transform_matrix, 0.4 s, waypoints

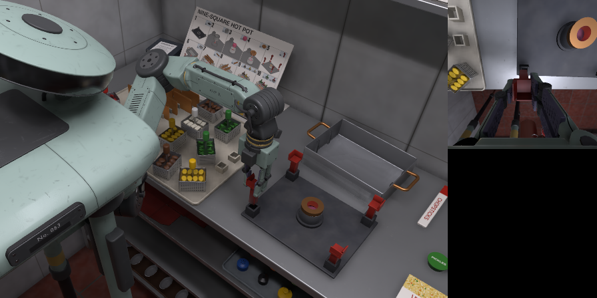R 510 -187 132, 0 0 -100, 0 -100 0, 29. Base. Camera -165 -602 945, 59 45 -66, 64 -77 4
matrix: 1.000 -0.003 0.001 0.510 -0.003 -1.000 0.002 -0.187 0.001 -0.002 -1.000 0.132; gripper: 0.029
base: 0.000 0.000 0.000

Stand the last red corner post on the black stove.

matrix: 1.000 -0.026 0.000 0.509 -0.026 -1.000 -0.006 -0.188 0.000 0.006 -1.000 0.130; gripper: 0.021
